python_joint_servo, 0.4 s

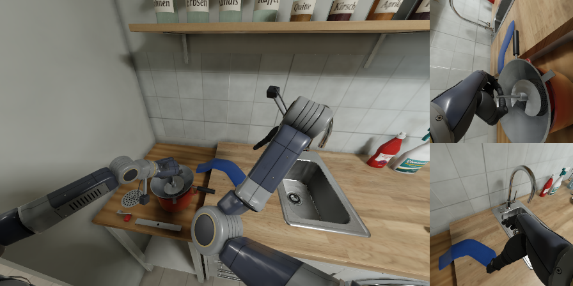R joints -46 75 44 104 -60 -98 28, 547 -162 1205, 39 39 -84, 60 -80 -9, 96, tips 15 -12 123, 21 106 124, 4 106 125, -13 107 122, -28 104 102. L joints 66 78 -94 101 74 -38 -39, 554 221 1006, 50 16 -85, -40 91 -6, 0, tips 18 -36 106, 20 -53 108, 6 -45 62, -10 -43 56, -22 -42 51. Torso joints 629. Base. Camera 122 6 1507, 81 4 -59, 5 -100 0
right.servo_j([-0.807, 1.318, 0.776, 1.821, -1.051, -1.715, 0.491])
right.gripper.move(0.096)
right.move_thumb(0.015, -0.012, 0.123)
right.move_index(0.021, 0.106, 0.124)
right.move_middle(0.004, 0.106, 0.125)
right.move_ring(-0.013, 0.107, 0.122)
right.move_little(-0.028, 0.104, 0.102)
left.servo_j([1.155, 1.356, -1.643, 1.768, 1.285, -0.666, -0.676])
left.gripper.move(0.000)
left.move_thumb(0.018, -0.036, 0.106)
left.move_index(0.020, -0.053, 0.108)
left.move_middle(0.006, -0.045, 0.062)
left.move_ring(-0.010, -0.043, 0.056)
left.move_little(-0.022, -0.042, 0.051)
torso.move(0.629)
base.move(0.000, 0.000, 0.000)

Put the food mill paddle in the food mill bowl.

left.servo_j([1.156, 1.335, -1.659, 1.762, 1.263, -0.653, -0.679])
left.move_thumb(0.018, -0.041, 0.104)
left.move_index(0.020, -0.048, 0.105)
left.move_middle(0.006, -0.045, 0.063)
